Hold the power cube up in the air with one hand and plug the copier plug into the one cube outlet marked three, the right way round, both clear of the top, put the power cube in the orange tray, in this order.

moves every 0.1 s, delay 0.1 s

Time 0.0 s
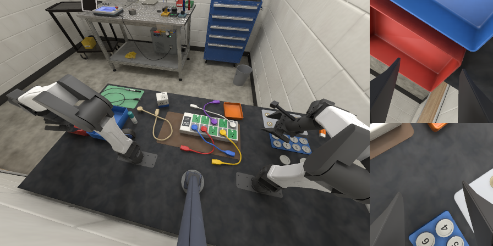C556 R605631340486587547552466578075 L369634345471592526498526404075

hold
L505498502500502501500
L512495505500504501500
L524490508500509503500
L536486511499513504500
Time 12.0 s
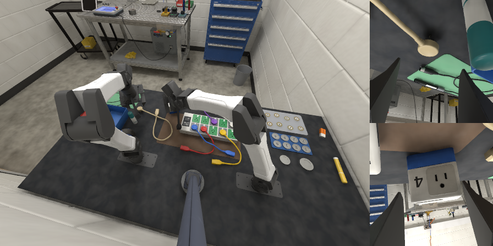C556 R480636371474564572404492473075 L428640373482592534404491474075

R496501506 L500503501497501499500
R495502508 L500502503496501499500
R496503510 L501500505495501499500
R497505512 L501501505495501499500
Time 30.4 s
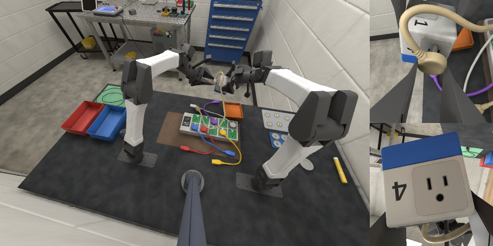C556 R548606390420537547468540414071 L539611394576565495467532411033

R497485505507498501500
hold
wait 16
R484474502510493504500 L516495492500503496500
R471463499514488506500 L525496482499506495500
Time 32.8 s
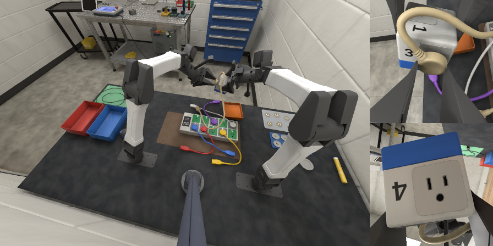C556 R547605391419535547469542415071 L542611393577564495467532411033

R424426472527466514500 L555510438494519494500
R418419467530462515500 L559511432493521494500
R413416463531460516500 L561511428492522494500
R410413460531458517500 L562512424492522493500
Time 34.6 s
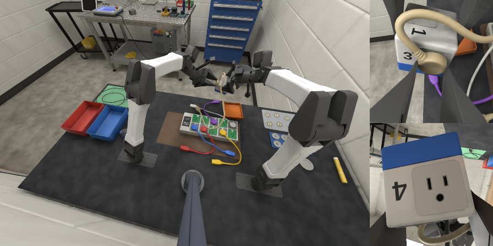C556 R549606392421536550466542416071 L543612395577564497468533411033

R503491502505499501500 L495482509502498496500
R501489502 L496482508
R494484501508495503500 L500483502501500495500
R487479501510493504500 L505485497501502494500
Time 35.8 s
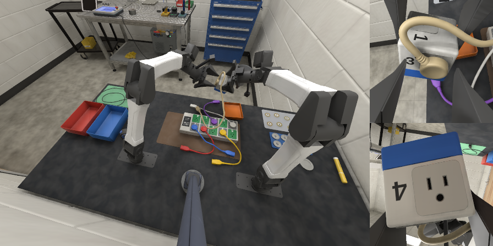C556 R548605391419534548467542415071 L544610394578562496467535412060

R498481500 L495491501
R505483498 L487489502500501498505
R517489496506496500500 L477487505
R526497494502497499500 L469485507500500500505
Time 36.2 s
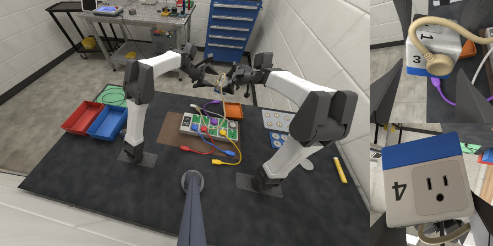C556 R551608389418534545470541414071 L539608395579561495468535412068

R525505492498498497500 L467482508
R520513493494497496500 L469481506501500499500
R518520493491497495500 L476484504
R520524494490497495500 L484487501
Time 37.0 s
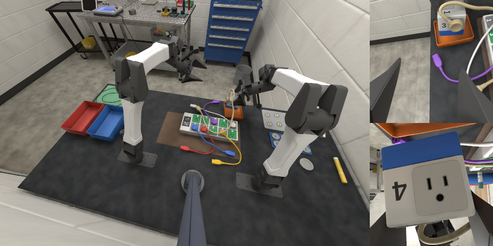C556 R569631380424559527477514404071 L526602398579561495468534412073

R502496500
hold
R498492503
hold
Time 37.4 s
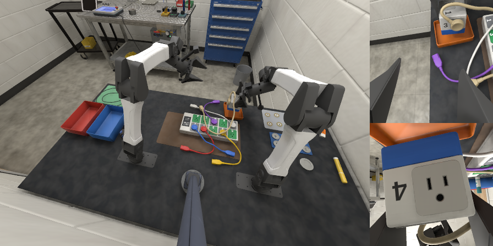C556 R570633379425561526477513403071 L526602398579561495468534412073

R498492503
R498496503
R499500503502500502500
R499505503
R499508503502500502500
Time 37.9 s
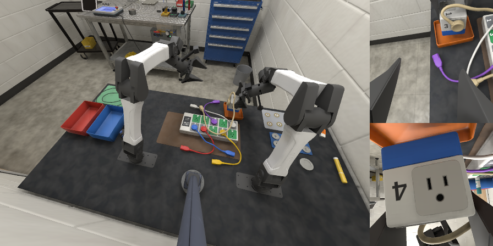C556 R570635379425561525477512403071 L526602398579561495468534412073

R499510503
R500509503502500502500
R500507503502500502500
R499504503
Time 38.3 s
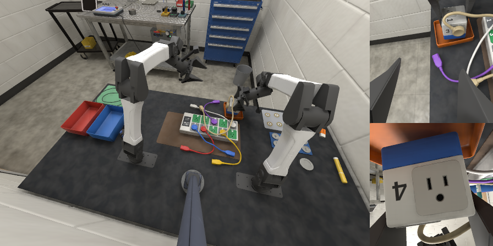C556 R571641379425562525477511403071 L526602398579561495468534412073

R498500504502499502500
R498496504
hold
hold
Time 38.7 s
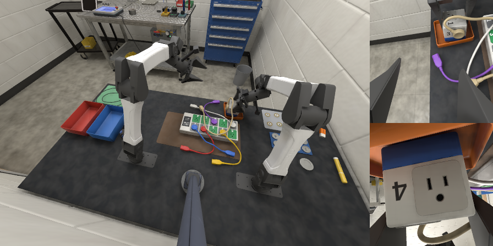C556 R570644379425562524478510403071 L526602398579561495468534412073

R498492504503500502510
hold
R502491503
R506487501
R509482500503498503500
R512475500504498504500
R514473499504498503500
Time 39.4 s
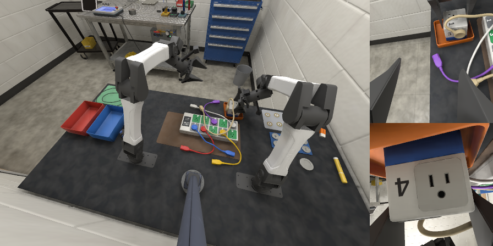C556 R574641378424561523478510403075 L526602398579561495468534412073

R517476497503499502500
R519476496502499502500
R522476495
R521479495
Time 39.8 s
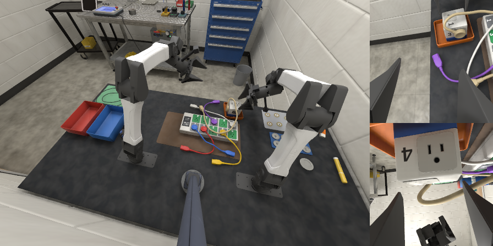C556 R581632376422558524480513403075 L526602398579561495468534412073

R517485496
R511491497500500501500
hold
hold
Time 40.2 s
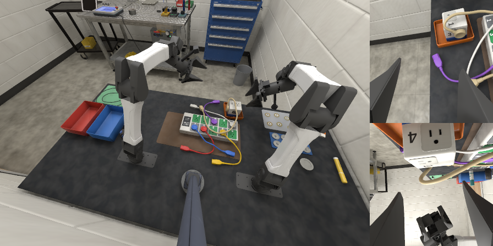C556 R587627374422558524480513403075 L526602398579561495468534412073

hold
hold
hold
hold
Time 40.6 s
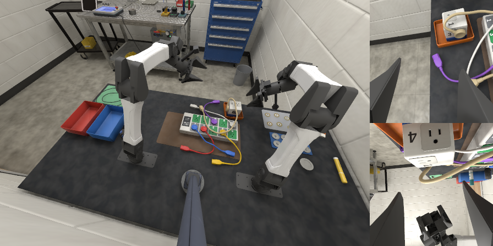C556 R587627374422558524480514403075 L526602398579561495468534412073

hold
hold
hold
hold
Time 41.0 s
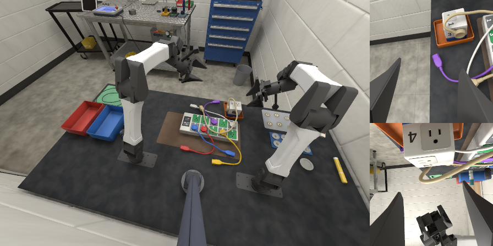C556 R587627374422558524480514403075 L526602398579561495468534412073

done
